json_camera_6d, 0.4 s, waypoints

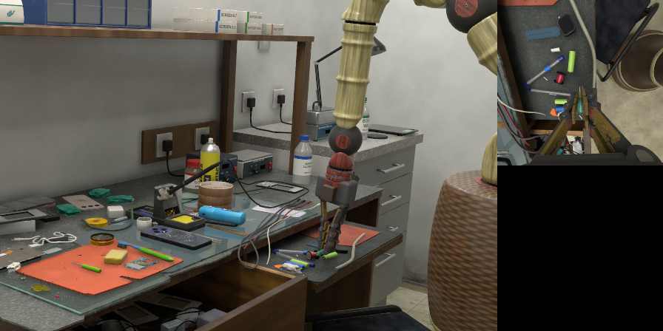R 196 202 1743, -14 96 24, 81 25 -54, 9. Camera 599, 5 -98 -20
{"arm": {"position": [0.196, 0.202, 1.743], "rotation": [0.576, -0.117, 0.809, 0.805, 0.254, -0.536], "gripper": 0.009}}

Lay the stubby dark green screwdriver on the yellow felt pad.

{"arm": {"position": [0.175, 0.173, 1.726], "rotation": [0.641, -0.029, 0.767, 0.736, 0.308, -0.603], "gripper": 0.007}}
